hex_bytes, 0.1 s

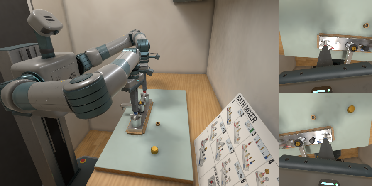R -43 415 715, 0 100 0, -49 0 -87, 0. L 10 414 966, 0 100 0, 1 0 -100, 0. Base. Camera 556, -2 42 91, 100 5 0

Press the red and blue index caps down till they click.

800800836800800800FFF800801838800800800FFF800800800
